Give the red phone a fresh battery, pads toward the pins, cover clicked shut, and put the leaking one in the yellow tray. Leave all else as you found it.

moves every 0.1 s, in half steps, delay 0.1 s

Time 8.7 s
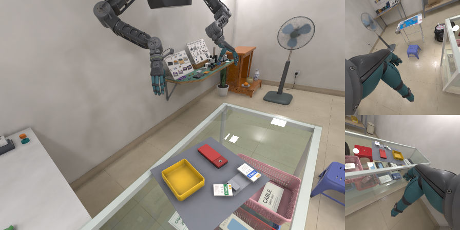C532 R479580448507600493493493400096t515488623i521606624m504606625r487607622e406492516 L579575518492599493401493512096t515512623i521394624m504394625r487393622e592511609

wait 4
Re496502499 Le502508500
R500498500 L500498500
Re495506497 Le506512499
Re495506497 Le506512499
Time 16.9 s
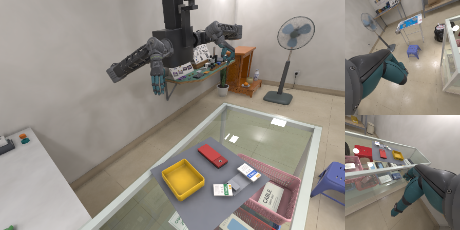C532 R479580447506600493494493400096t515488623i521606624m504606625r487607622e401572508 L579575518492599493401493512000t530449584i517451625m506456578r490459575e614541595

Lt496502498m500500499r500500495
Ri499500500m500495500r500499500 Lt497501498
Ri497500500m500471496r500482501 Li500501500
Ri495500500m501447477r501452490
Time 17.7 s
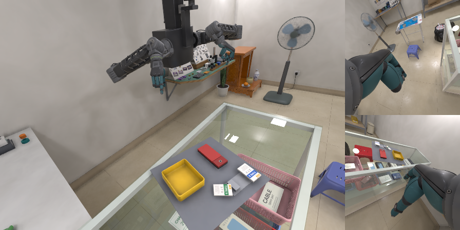C532 R479580447506600493494493400072t515488623i516604624m506546587r489542586e401572508 L579575518492599493401493512000t521456580i517453624m506456575r490460566e614541595

Rr500500493
Rr500500496
Rm500500499r500500498 B500497498
B500490495
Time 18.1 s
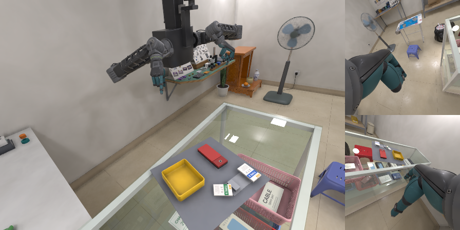C532 R479580447506600493494493400072t515488623i515605624m506544575r490540567e401572508 L579575518492599493401493512000t521456580i517453624m506456575r490460566e614541595

R498500500 B500481491
B500472488
B500464484
B501457480
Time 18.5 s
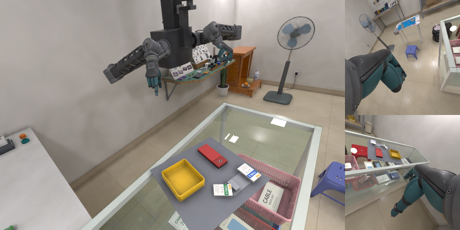C532 R471580443506600493491493401072t515488623i515605624m506544574r490540566e394572506 L573575512492599494401493514000t521456580i517453624m506456575r490460566e609541587

B502450476
B503443474
B504438471
B505433469
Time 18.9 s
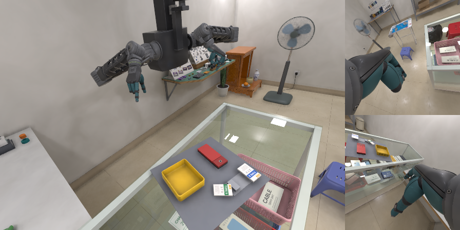C532 R449580430506600492485493401072t515488623i515605624m506544574r490540566e376572498 L555575492492599494402493520000t521456580i517453624m506456575r490460566e596541565

B507430467
B509427467
B511426466
B513425465
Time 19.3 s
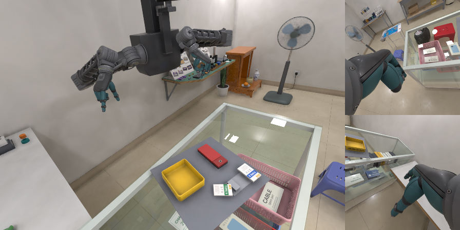C532 R421580415505600492477493403072t515488623i515605624m506544574r490540566e351572487 L532575469491599495404493528000t521456580i517453624m506456575r490460566e575541534

R500500500 B515425464
B517427465
B518430467
B518434469
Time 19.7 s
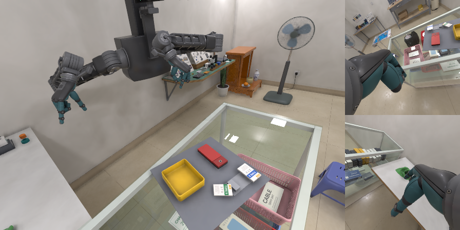C532 R382580395504600491467493406072t515488623i515605624m506544574r490540566e324572475 L498575436491599496408493538000t521456580i517453624m506456575r490460566e552541500

B519438470
B519443472
B518449475
B516456478
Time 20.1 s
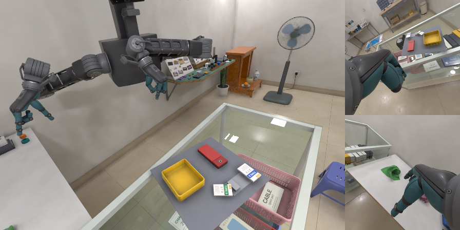C532 R356580382504600491460493409072t515488623i515605624m506544574r490540566e301572465 L475575414490599497411493545000t521456580i517453624m506456575r490460566e531541471

B514463481
B512471485
B510478489
B506486493
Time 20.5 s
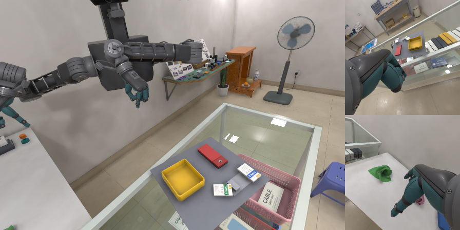C532 R334580372503600491454493411072t515488623i515605624m506544574r490540566e288572460 L454575396490599497414493551000t521456580i517453624m506456575r490460566e517541453

B503493497
hold
hold
hold
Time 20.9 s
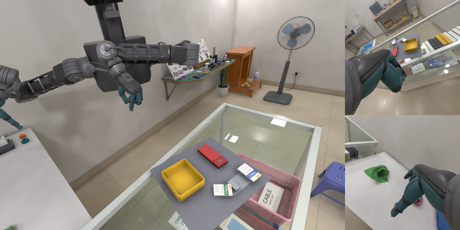C532 R329580370503600491453493412072t515488623i515605624m506544574r490540566e284572458 L450575393490599497415493552000t521456580i517453624m506456575r490460566e514541448

hold
hold
hold
R515504499500494500500t500504501i500492501e504508493 L509502496502506502500
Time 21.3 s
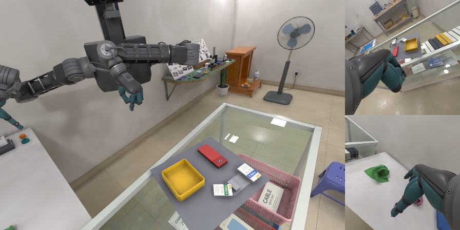C532 R330580370503600491453493412072t515488623i515605624m506544574r490540566e284572458 L451575393490599497415493552000t521456580i517453624m506456575r490460566e514541448

R534510495500486500500t500512501i500484501e505514485 L518506492503512505500e523492515
R565518492500474500500t500512501i500485501 L534510485505522507500
R585524488498466498500t500513500i500488500 L545512479506528511500
R582524489498466498500t500511500 L550516478505532513500
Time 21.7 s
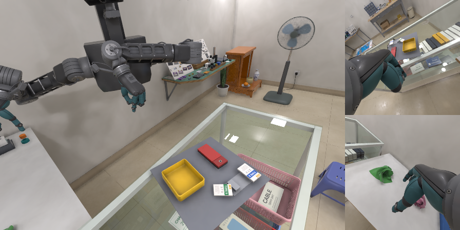C532 R337582369504600491461493408054t515498624i515591625m506544574r490540566e285574455 L454576391487599500419490558000t521456580i517453624m506456575r490460566e518541451

R565520492498472498500t500510501i500489500m500500499r500500499 L545514479503530513500
R550514495498480500500t500504500i500499500m501500500r501500500e505502478 L534510485500522508500
R546512494498482498500r500500501e507504477 L523508489501516506500
R563514491497476497500m500500501r500500501e504490472 L525508489498518508500
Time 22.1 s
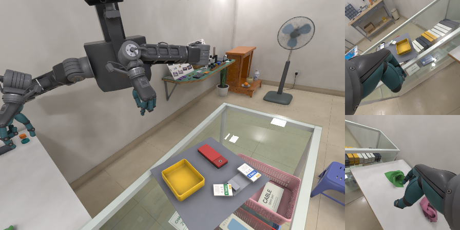C532 R351586368506599491480493402038t515510625i515580625m506544574r490540566e285572450 L463579387480598506433482572000t521456580i517453624m506456575r490460566e528545457

R584522490494466499500 L536512483497524512500
R605524490492460498500 L554516477494534517500
R613524490492458498500 L566520471489542520500
R613520488490458498500 L572524469483546523500
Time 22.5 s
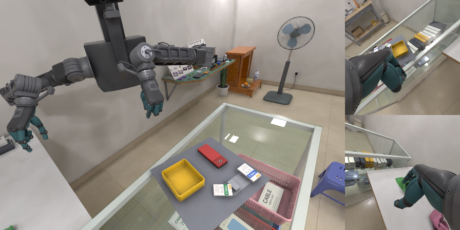C532 R367590366509599490501490401040t515509624i515584625m506544575r490540566e286567443 L469581384474596509448478583000t521456580i517453624m506456575r490460566e534549463

R613518490490458500500 L574526469476548524500
R614516492488458499500 L576526469470544524500e542546569
R617512490488458499500 L578526470466542525500
R618510493485458501500 L578526470460536522500
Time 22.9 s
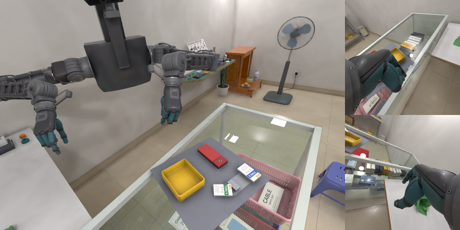C532 R390594364512598486530483406040t515509624i515584625m506544575r490540566e291553428 L483586378461592506481486597000t521456580i517453624m506456575r490460566e544559476

R618506493485458501500 L576526469457532519500
R617506497485458503500 L567522474460526516500
R617502497483460502500e593424430 L558520478464518513500
R619498499481460502500e599430438 L542514485474512509500
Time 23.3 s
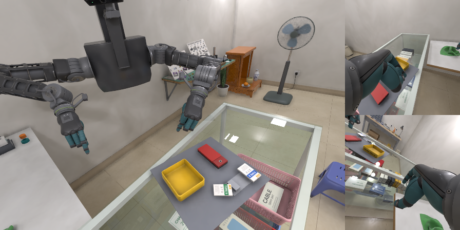C532 R413596362515597481556476421040t515509624i515584625m506544575r490540566e305535411 L498591372449586492505512599000t521456580i517453624m506456575r490460566e547569486

R618498501481458504500e602442444 L531512490481506504500
R618496503481458504500e608446454 L524508491483504502500
R620498503480458506500e609458460 L527510489481504502500
R620498505478460507500e606474466 L533512489479506504500
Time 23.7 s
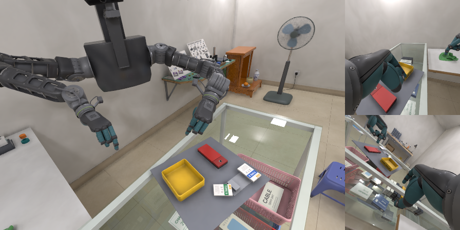C532 R437596362519595474576469443040t515509624i515584625m506544575r490540566e326522400 L505593368445581482510528596000t521456580i517453624m506456575r490460566e546575488

R617500507476460507500e599496466 L536514487477504503500
R617498509474458507500e594500473 L531512488481502502500
R616498511472458508500e587520474 L523510491485502501500
R602498510474464507500e562552470 L524508491484502501500
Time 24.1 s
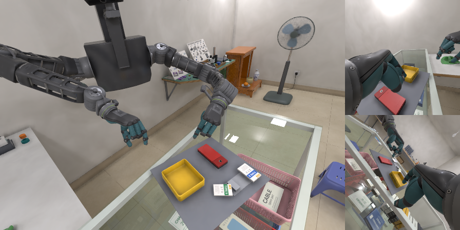C532 R461596363522591465590467472040t515509624i515584625m506544575r490540566e347518394 L511595366442577472512542590000t521456580i517453624m506456574r490460566e544581489

R560498505485478503500e527552477 L529510490482500500500
R520498500494492501500e504530489 L522510493486500499500
hold
hold
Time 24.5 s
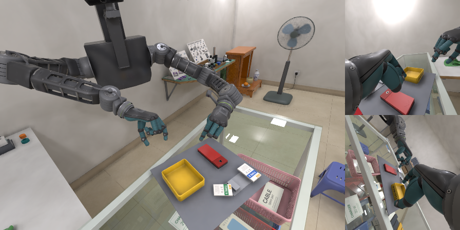C532 R475595364526587458595469493040t515509624i515584625m506544575r490540566e356525390 L516597364442573464513551585000t521456580i517453624m506456575r490460566e542585489

hold
hold
R498500500
R494500499498498502500
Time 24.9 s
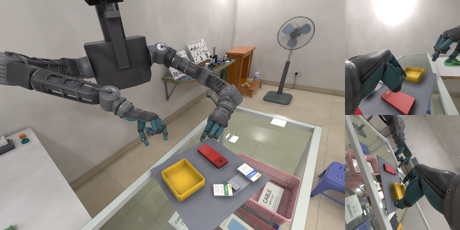C532 R475595364526587458595468492040t515509624i515584625m506544575r490540566e355526389 L517597363442573464513552585000t521456580i517453624m506456575r490460566e542585489

R487502495495496503500
R475502491493494505500
R464502488490494508500
R452502486488490510500
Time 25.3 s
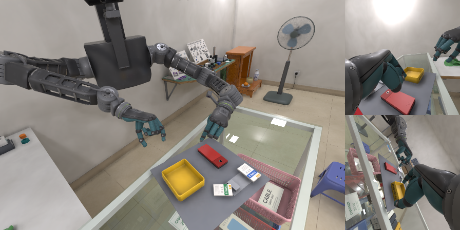C532 R472595363525586456595470496040t515509624i515584625m506544575r490540566e353525390 L517597363442573464513552585000t521456580i517453624m506456575r490460566e542585489

R442504483485488511500
R432504483483484513500e451486516
R423504485481482514500
R417506488481480514500
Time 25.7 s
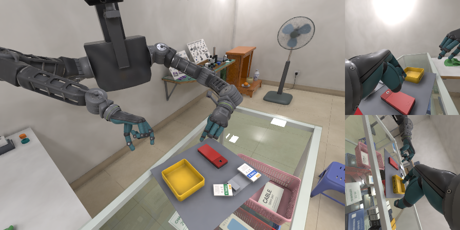C532 R461596360523583449597477506040t515509624i515584625m506544575r490540566e345521393 L517597363442573464513552585000t521456580i517453624m506456575r490460566e542585489

R411504493479480514500
R410504499479478512500e427488535
R408504507479476510500e422494538
R411502514478474506500e421498544
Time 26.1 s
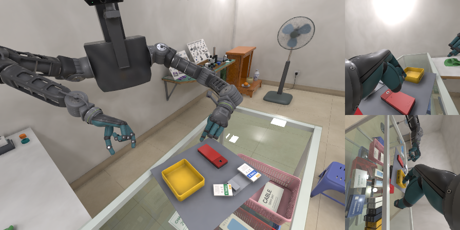C532 R443596358524577441596488523040t515509624i515584625m506544575r490540566e332518399 L517597363442573464513552585000t521456580i517453624m506456575r490460566e542586489

R418496519477476503500e420502548
R426494521475478501500e419512552
R433486518474482496500
R442482512473486494500
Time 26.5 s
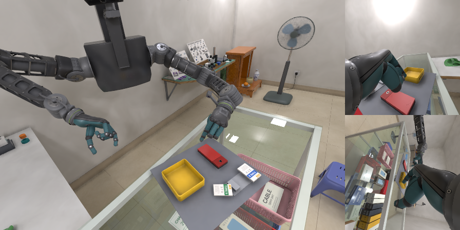C532 R427595361533567434591495541040t515509624i515584625m506544575r490540566e315519408 L517597363442573464513552585000t521456580i517453624m506456575r490460566e542585489

R450476504469490493500
R459472493466496495500
R466468487464502494500
R473466482465504492500e451576538
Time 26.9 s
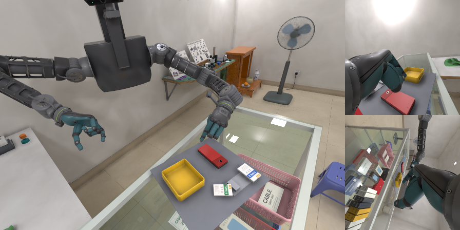C532 R417590362541550424588501548040t515509624i515584625m506544575r490540566e301528419 L517597363442573464513552585000t521456580i517453624m506456575r490460566e542585489

R481466484467506493500e460586532
R493466486466506495500e473588523
R506466489468506495500e484590509
R516468491473504492500e497592503 Le500500500
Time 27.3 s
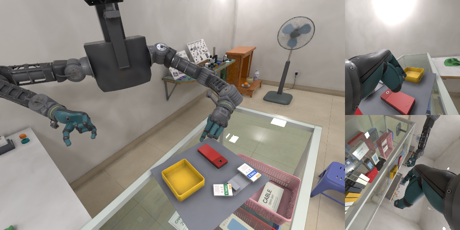C532 R413583359541531414589507545040t515509624i515584625m506544575r490540566e293543425 L517597363442573464513552585000t521456580i517453624m506456575r490460566e542585489

R522472493479506491500e507592495
R530472492488506491500
R535482489498508491500
R540490486508508491500
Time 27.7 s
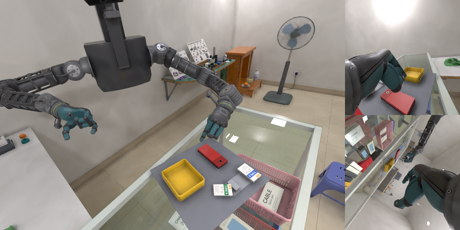C532 R417576357538513409591509540040t515509624i515584625m506544575r490540566e294561424 L517597363442573464513552585000t521456580i517453624m506456574r490460566e542585489

R543500489516506493500
R545506491524504495500
R550512496529502498500e548534457
R554514504531498500500e553524454
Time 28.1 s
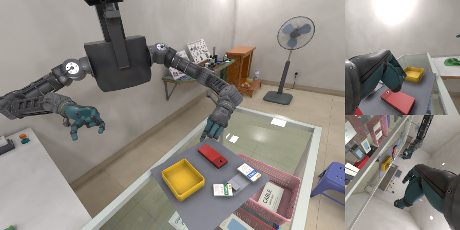C532 R425575354535520409593501536040t515509624i515584625m506544575r490540566e302575418 L517597363442573464513552585000t521456580i517453624m506456574r490460566e542585489

R559516513530496502500e555518455
R559516521529492506500e554514457
R560512527527490508500e554508458
R557508531523488509500e554502460
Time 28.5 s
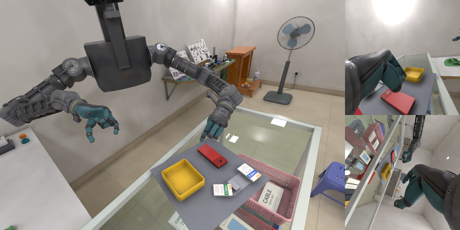C532 R437579357537539416592496538040t515509624i515584625m506544575r490540566e313579409 L517597363442573464513552585000t521456580i517453624m506456575r490460566e542585489

R554506534520488511500e551498464
R550506535518486510500e546494467
R543504536514486511500e545492471
R536504534512488511500e538492475
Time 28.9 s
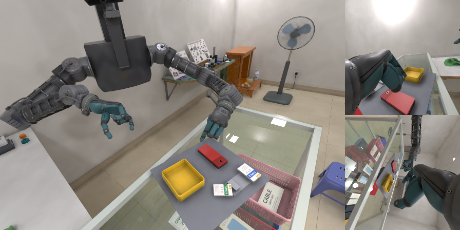C532 R448581364540554426589496545040t515509624i515584625m506544575r490540566e323579401 L517597363442573464513552585000t521456580i517453624m506456574r490460566e542585489

R530500531510490510500e533490479
R525500526509492508500e530488482
R520500521507492508500e521490486
R515502517505494505500
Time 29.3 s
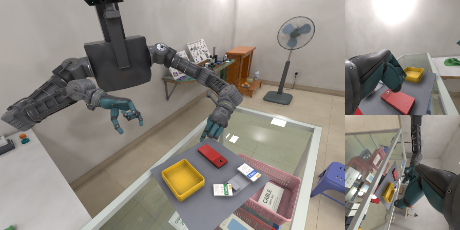C532 R455582370541562433586499551040t515509624i515584625m506544575r490540566e330577397 L517597363442573464513552585000t521456580i517453624m506456575r490460566e542585489

R508500512503496503500
R503500505
hold
hold
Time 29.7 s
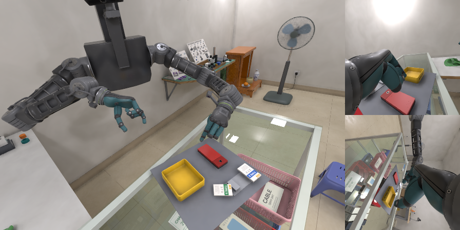C532 R457582373542564436584500554040t515509624i515584625m506544575r490540566e333576396 L517597363442573464513552585000t521456580i517453624m506456574r490460566e542585489

R516502501 L507502497498498500500
R536506504 L513504495492498498500
R567512504 L527510489486498497500
R589516507 L536514485481496494500
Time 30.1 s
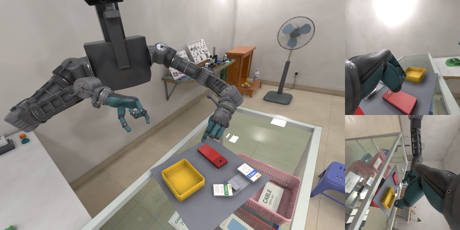C532 R461583373542564436584500554040t515509624i515584625m506544575r490540566e336577395 L518597362443573461512554583000t521456580i517453624m506456574r490460566e542586489

R605518508 L543516483479496493500
R609520509 L547516482477496493500
R611520508 L545516483477496495500
R611520508 L538516486480494496500
